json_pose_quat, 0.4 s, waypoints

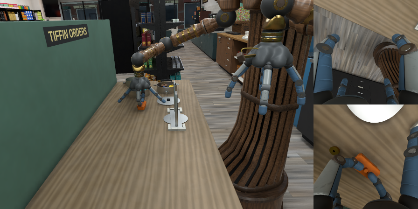R 696 -142 36, 0 0 -100, 36 93 0, 24, tips 0 -21 163, 145 0 158, 0 22 163, -146 0 157. L 377 539 278, 0 0 -100, 79 -61 0, 195, tips 0 110 179, 110 0 179, 0 -110 179, -110 0 179. Base. Camera 863 1109 537, -19 -91 -38, -97 23 -5
{"right": {"position": [0.696, -0.142, 0.036], "rotation": [0.001, -0.181, -0.984, -0.002], "gripper": 0.024, "thumb": [0.000, -0.021, 0.163], "index": [0.145, 0.000, 0.158], "middle": [0.000, 0.022, 0.163], "ring": [-0.146, 0.000, 0.157]}, "left": {"position": [0.377, 0.539, 0.278], "rotation": [0.000, 0.896, 0.443, -0.001], "gripper": 0.195, "thumb": [0.000, 0.110, 0.179], "index": [0.110, 0.000, 0.179], "middle": [0.000, -0.110, 0.179], "ring": [-0.110, 0.000, 0.179]}, "base": [0.000, 0.000, 0.000]}

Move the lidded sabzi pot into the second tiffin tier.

{"right": {"gripper": 0.012, "thumb": [0.000, -0.014, 0.163], "index": [0.146, 0.000, 0.158], "middle": [0.000, 0.015, 0.163]}}
